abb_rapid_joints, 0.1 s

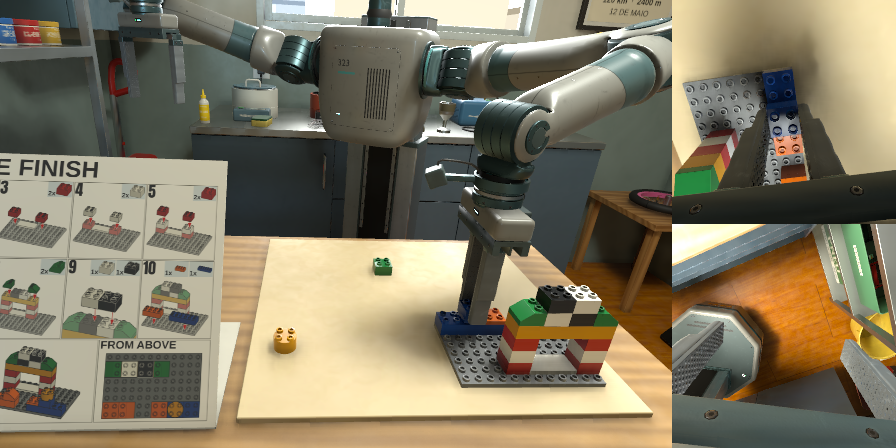R joints 126 63 -106 117 -68 97 -127, 483 -359 271, 0 0 -100, 0 -100 0, 128. L joints 105 53 -119 91 -81 73 -26, 633 407 53, 1 0 -100, -87 -49 0, 31. Torso joints 634. Base. Camera 1198 438 399, -83 -39 -39, -44 90 5
T_ROB_R: MoveAbsJ [126.4,62.8,-106.1,116.7,-68.1,97.5,-127.0], vmax, fine, tool0;
T_ROB_R: g_MoveTo 128.0;
T_ROB_L: MoveAbsJ [104.9,53.3,-118.9,91.5,-81.3,72.6,-25.9], vmax, fine, tool0;
T_ROB_L: g_MoveTo 30.6;
Set_torso [634.4];
Set_base [0.0,0.0,0.0];

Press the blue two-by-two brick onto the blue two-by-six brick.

T_ROB_R: MoveAbsJ [126.3,62.6,-106.2,116.4,-68.2,97.5,-127.1], vmax, fine, tool0;
T_ROB_L: MoveAbsJ [103.5,52.7,-119.1,90.5,-81.4,71.8,-26.2], vmax, fine, tool0;
T_ROB_L: g_MoveTo 18.3;
